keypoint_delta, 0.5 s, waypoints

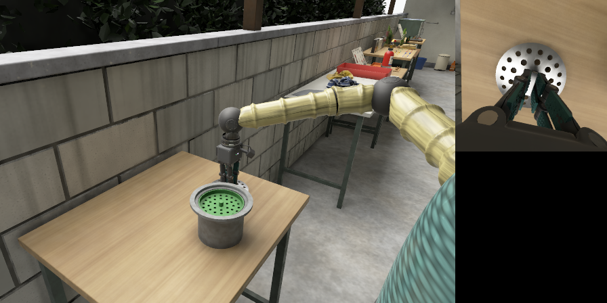R 26 584 938, 0 100 0, -55 0 -84, 13. Camera 622, 2 44 90, 100 -4 0

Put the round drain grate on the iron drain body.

R500465498493499490507499511
